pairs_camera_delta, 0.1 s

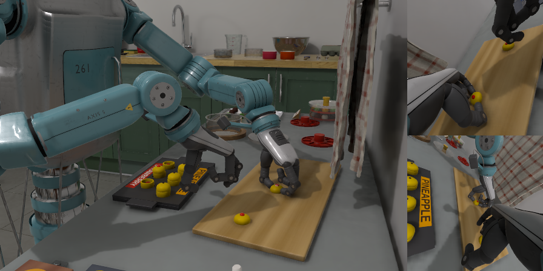R 15 104 702, 0 96 27, 93 -10 36, 32, tips 16 14 108, 16 79 110, 7 43 74. L 160 124 801, 1 96 27, -57 -22 79, 14, tips 17 -25 106, 18 -65 107, 7 -43 72. Base. Camera 346, -1 -96 -27

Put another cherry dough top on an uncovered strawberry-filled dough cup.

R: position x=+32 y=+9 z=-24 rotation rx=+0.1 ry=+1.1 rz=-0.2 grip=+1 thumb thumb_x=+0 thumb_y=+0 thumb_z=+0 index index_x=+0 index_y=+0 index_z=+0 middle middle_x=+0 middle_y=+0 middle_z=+0 | L: position x=-1 y=-13 z=-3 rotation rx=+0.0 ry=+0.2 rz=+0.1 grip=-2 thumb thumb_x=+0 thumb_y=-1 thumb_z=+0 index index_x=+0 index_y=+1 index_z=+0 middle middle_x=+0 middle_y=+0 middle_z=-1
